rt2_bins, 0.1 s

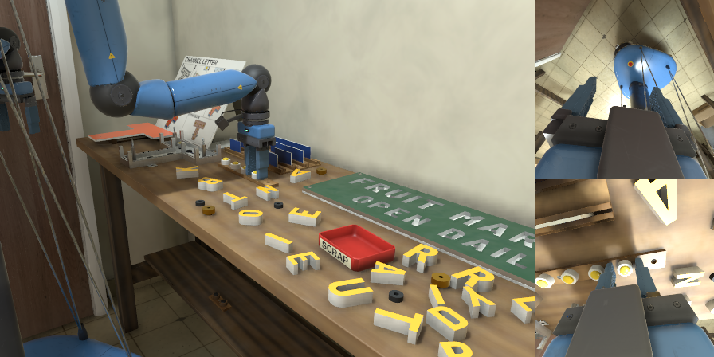R 372 -417 19, 0 0 -100, -50 -87 0, 37. L 229 231 106, 0 0 -100, 10 -100 0, 94. Base. Camera -595 -892 360, 86 40 -32, 41 -91 -1

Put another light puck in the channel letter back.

0 128 128 128 128 128 128 255 128 128 128 128 128 128 0 128 128 128
